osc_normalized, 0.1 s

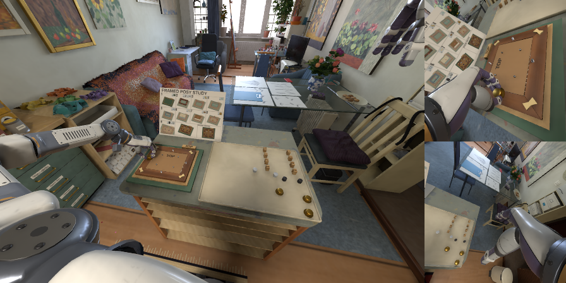R 591 -161 543, 0 0 -100, 100 0 0, 96, tips 15 -12 123, 21 106 124, 4 106 125, -13 107 122, -28 104 102. L 444 545 59, 0 0 -100, -82 57 0, 16, tips 15 -31 124, 24 -62 125, 6 -63 125, -10 -43 56, -22 -42 51. Base. Head 25 41. Camera 127 35 599, 68 32 -66, 42 -91 0

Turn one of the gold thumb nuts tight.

[0.000, 0.000, 0.000, 0.000, 0.000, 0.000, -1.00, 0.000, 0.000, 0.000, 0.000, 0.000, 0.000, 0.000, 0.000, 0.000, 0.000, 0.000, 0.000, 0.000, 0.000, 0.000, 0.002, 0.003, 0.000, 0.000, 0.000, -0.129, 0.97, 0.001, 0.025, 0.008, 0.000, -0.013, 0.005, 0.001, -0.012, 0.006, 0.000, 0.000, 0.000, 0.000, 0.000, 0.000, 0.000, 0.000, 0.000, 0.000, 0.000]
